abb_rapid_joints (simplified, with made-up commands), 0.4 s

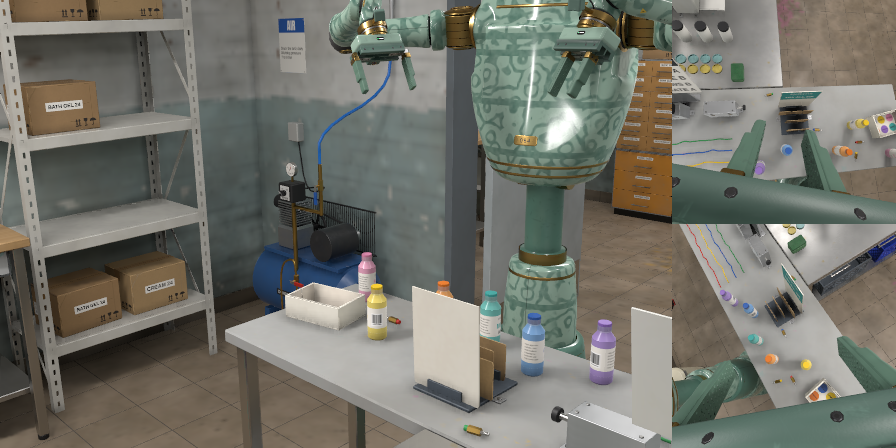R joints 82 63 -69 116 -107 87 -34, 430 -209 618, 25 46 -85, 87 -49 -1, 110. L joints 82 57 -67 118 -134 96 5, 474 215 626, 49 -22 -84, -43 -90 -1, 40. Torso joints 713. Base. Camera 1864 740 765, -76 -59 -26, -61 80 -3
T_ROB_R: MoveAbsJ [82.2,63.2,-68.7,115.9,-107.3,87.1,-33.7], v10, fine, tool0;
T_ROB_R: g_MoveTo 110.0;
T_ROB_L: MoveAbsJ [81.6,56.8,-66.5,118.2,-134.3,95.9,5.5], v10, fine, tool0;
T_ROB_L: g_MoveTo 40.0;
Set_torso [713.1];
Set_base [0.0,0.0,0.0];

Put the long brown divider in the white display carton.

T_ROB_R: MoveAbsJ [81.6,63.0,-67.8,115.8,-107.7,87.7,-33.9], v30, fine, tool0;
T_ROB_L: MoveAbsJ [81.5,56.7,-66.2,118.1,-134.4,96.2,5.2], v30, fine, tool0;
Set_torso [704.8];
Set_base [0.3,0.2,0.0];
